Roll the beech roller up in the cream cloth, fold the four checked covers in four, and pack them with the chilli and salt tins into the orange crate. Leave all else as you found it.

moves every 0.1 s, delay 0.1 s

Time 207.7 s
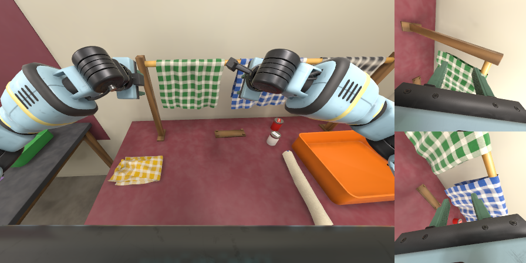C545 R538558372502549587520415548047e604553295 L445558371499549587500413549054e383561291 E500545

R478483518514496493503 L517484516513500500500
R478484518513496493500e484494509 L517485516513500500500
R479484518513496493500 L517484516514500500500
R479484517513496493500 L517484516513501500500e509490507
R483488514510497494500 L516489512510501500500e503471505
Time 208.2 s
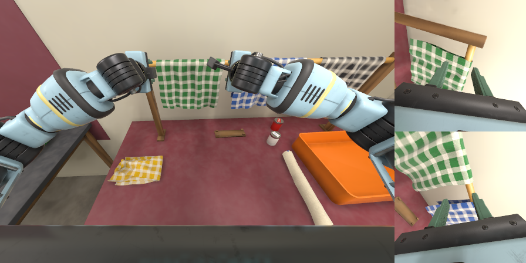C545 R528550381501528596507404528050e597551300 L453550379499528596500404528051e389563295 E500545

R488491509507498496500 L510491508508500500500e498460502
R494496504504499498500 L503497504e497473499
hold
R500499500
hold
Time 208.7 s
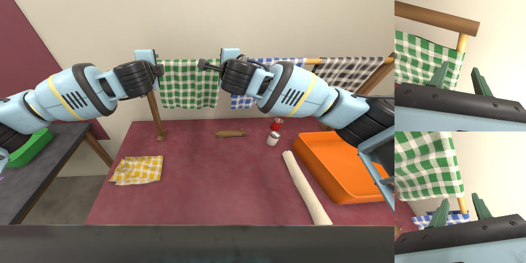C545 R522546386500517599499401517050e592551302 L457546384499517599500401517051e390550296 E500545

hold
L500499500
hold
R501499500 L500499500
L500499500
hold
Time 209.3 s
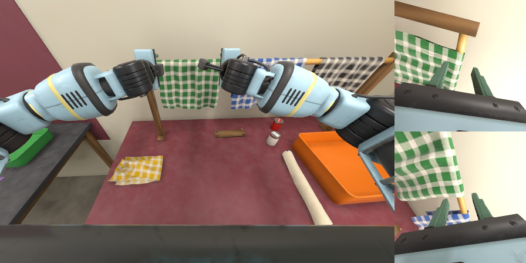C545 R523546386500517598499402517050e592551302 L457546384499517599500401517051e390550296 E500545

hold
hold
R500503506 L500502506
R500505513 L500504512500500500497e503496502
R500507519 L500507518500500500497e505493503
R499507522500500500497 L500506521e507493504
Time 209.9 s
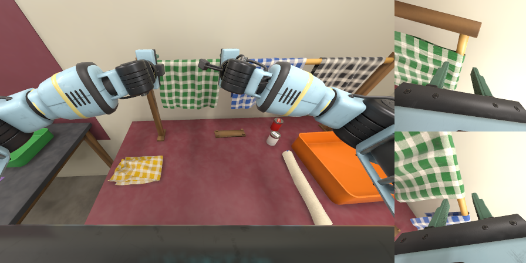C545 R523547389500517598499402517050e592551302 L457547387499517599500401517048e391550297 E500545

R499507521500500500497 L500506520e508495504
R500506519 L500505518e507497504
R500504517 L500504516e507498504
R500504516 L500505515500500500497e507499504
R500502514 L500502514500500500500
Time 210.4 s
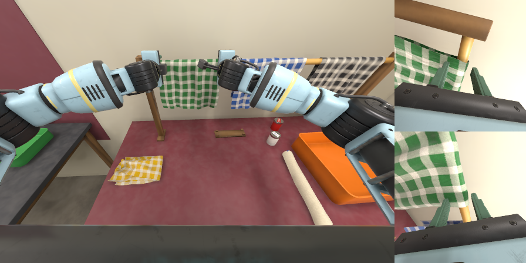C545 R523551400500518598499402518047e587553304 L457550397499517599500401517045e395547299 E500545

R499501512501499500497 L500502512
R500501509 L500502509
R500500505500500500500 L500501506
R500500502
hold
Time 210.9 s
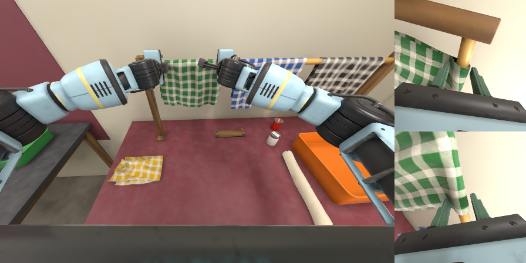C545 R523551405499517599499401517044e584553305 L457551402499517599500401517045e398547300 E500545

L500500500
hold
hold
hold
hold
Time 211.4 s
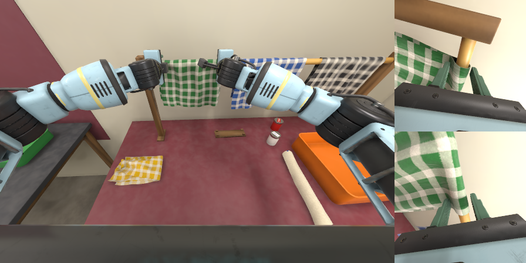C545 R523551405499517599499401517044e584553305 L457551402499517599500401517045e398547300 E500545

L500501500
hold
hold
hold
hold
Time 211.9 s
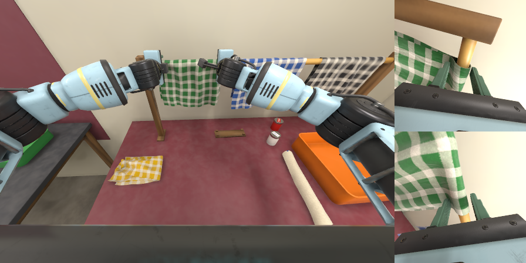C545 R523551405499517599499401517044e584553305 L457551402499517599500401517045e398547300 E500545

hold
hold
hold
hold
hold
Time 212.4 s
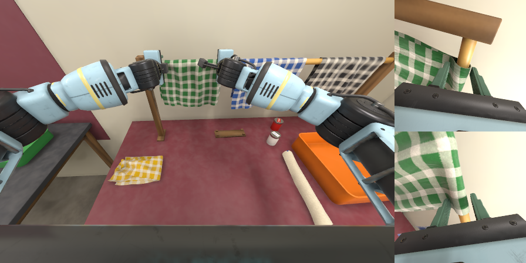C545 R523551405499517599499401517044e584553305 L457551402499517599500401517045e398547300 E500545

hold
hold
hold
R500500500500500500497 L500500500500500500497
hold
L500500500500500500497
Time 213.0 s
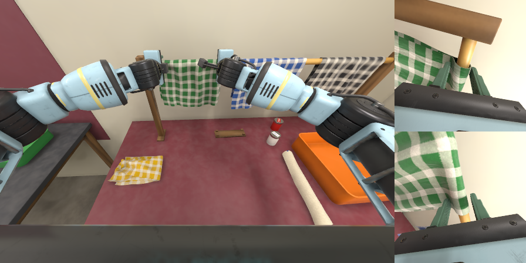C545 R523551405499517599499401517043e584553305 L457551402499517599500401517042e398547300 E500545

R500500500500500500497
L500500500500500500497
R500500500500500500497
L500500500500500500497
R500500500500500500497
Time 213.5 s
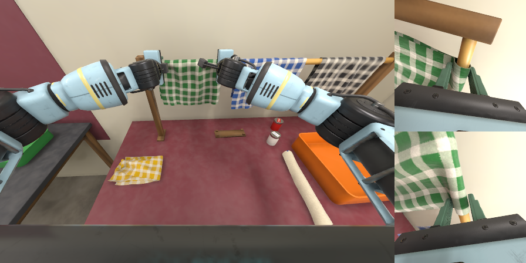C545 R523551405499517599499401517035e584553305 L457551402499517599500401517036e398547300 E500545

L500500500500500500497
R500500500500500500497
L500500500500500500497
R500500500500500500497
L500501500500500500497
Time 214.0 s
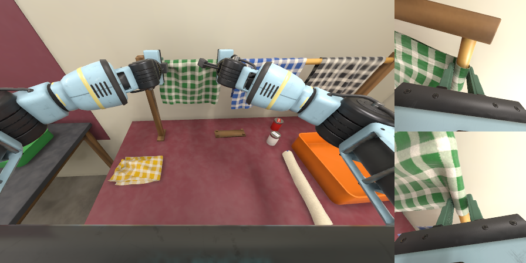C545 R523551405499517599499401517029e584553305 L457551402499517599500401517028e398547300 E500545

R500500500500500500497
hold
hold
hold
hold
hold
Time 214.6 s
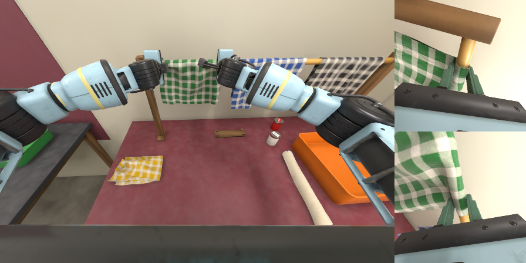C545 R523551405499517599499401517027e584553305 L457551402499517599500401517027e398547300 E500545

L500501500
R500500499 L500501499
R500500497 L500500498
R500500496 L500500496
R500499495 L500500495
R500499494 L500500494
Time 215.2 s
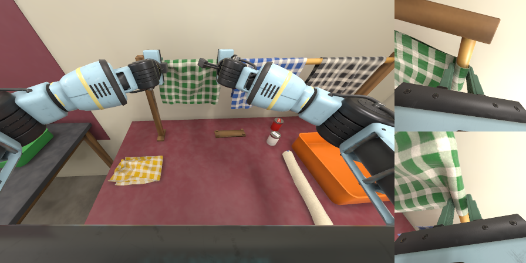C545 R523551404499517599499401517027e584553304 L457551401499517599500401517027e397547300 E500545

R500499494 L500500494
R500499495 L500500495
R500500496
hold
hold
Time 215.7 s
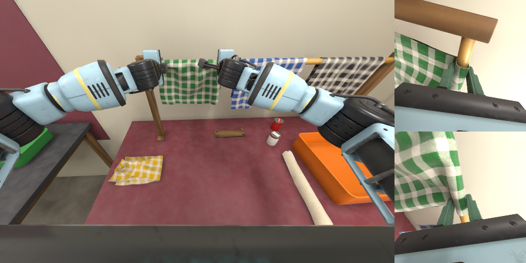C545 R523551403499517599499401517027e585553304 L457550400499517599500401517027e396547299 E500545

hold
hold
hold
hold
hold
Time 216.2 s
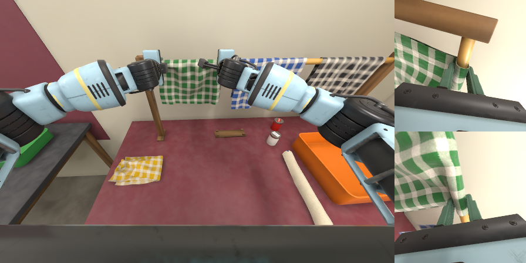C545 R523551403499517599499401517027e585553304 L457550400499517599500401517027e396547299 E500545

hold
hold
hold
hold
R500500496 L500500496
R500499494 L500500494
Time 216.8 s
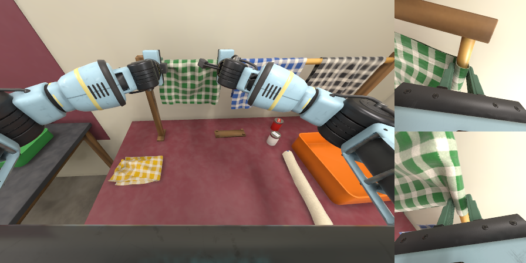C545 R523551403499517599499401517027e585553304 L457550400499517599500401517027e396547299 E500545

R500499494 L500500494
R500499494 L500500494
R500500495 L500500495
R500500497500500500497 L500500496
R500500498 L500500497499500500497
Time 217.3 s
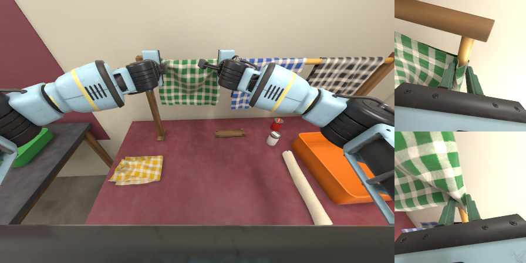C545 R523551401499517599499401517024e586553304 L457550398499517599500401517025e395547299 E500545

R500499498 L500500498
R500499498500500501497 L500500498500500500497
R500499498 L500500498
R500500498500500500497 L500500498500500500497
R500500498 L500499498
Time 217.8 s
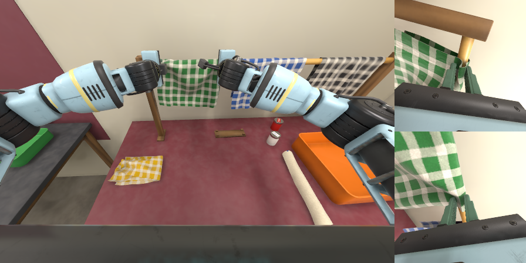C545 R523550399499517599500401517015e587553304 L457550397499517599500401517017e395547299 E500545

R500500498500500500497 L500500498500500500497
R500500498 L500499498
R501500497500500500497 L499500498500500500497
L499499498
R500500498500500500497 L500500498500500500497
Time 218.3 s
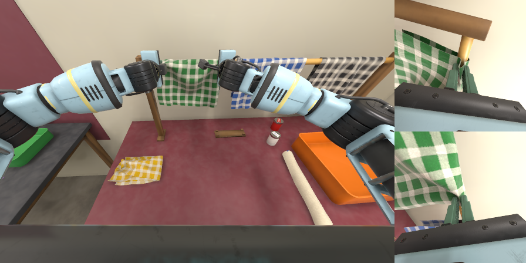C545 R523550398499517599500401517008e588553303 L457550396499517599500401517011e394547298 E500545

R499500498 L500500498
R500500498 L500500497500500500497
R500500497
R500500497 L500500498
R500500498 L500500498
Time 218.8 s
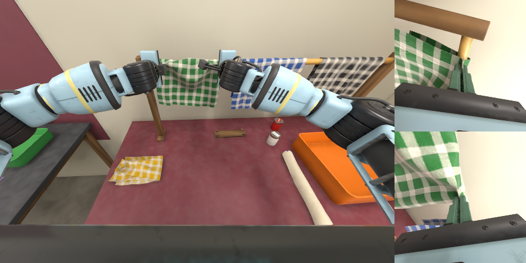C545 R523550397499517599500401517003e588554303 L457549394499517599500401517003e393547298 E500545

hold
L500500500500500500508
hold
hold
hold
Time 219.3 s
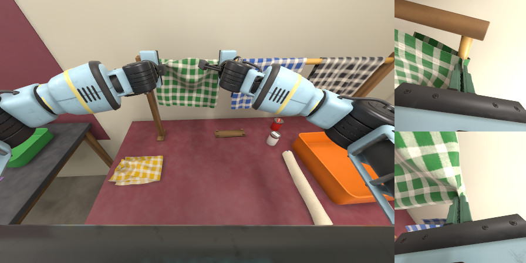C545 R523550396499517599500401517003e588554303 L457549394499517599500401517003e393547298 E500545

hold
hold
hold
R499500500
hold
